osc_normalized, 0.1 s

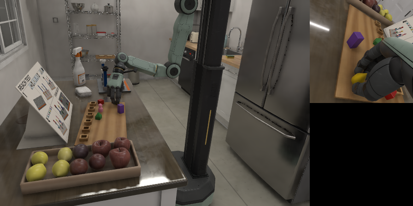R 514 146 946, 3 7 -100, 41 91 7, 18, tips 20 39 149, 31 76 150, 8 74 150, -13 48 75. Base. Camera 609 1398 1462, -23 -89 -39, -97 23 4

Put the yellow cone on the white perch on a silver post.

[0.006, -0.011, 0.088, 0.000, 0.000, 0.000, 0.95, 0.000, 0.000, 0.000, 0.002, -0.003, -0.007, 0.000, 0.000, 0.000, 0.000, 0.000, -0.010, 0.000, 0.000, 0.000]
